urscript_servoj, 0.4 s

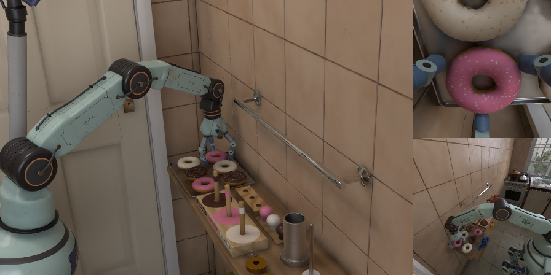R joints -33 52 57 -7 61 -118, 534 362 26, 3 1 -100, -90 44 -2, 85, tips 0 -51 147, 43 25 146, -44 25 146. Torso joints 189. Base. Camera 233 -1442 903, 14 90 -40, 98 -18 -7
servoj([-0.5781, 0.9068, 0.9872, -0.1215, 1.0666, -2.0611])
rq_move(103)
set_thumb([0.000, -0.051, 0.147])
set_index([0.043, 0.025, 0.146])
set_middle([-0.044, 0.025, 0.146])
set_torso([0.189])
set_base([0.000, 0.000, 0.0000])

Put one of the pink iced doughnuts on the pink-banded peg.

rq_move(142)
set_thumb([0.000, -0.044, 0.147])
set_index([0.036, 0.020, 0.146])
set_middle([-0.036, 0.021, 0.147])
set_base([0.000, 0.000, 0.0001])
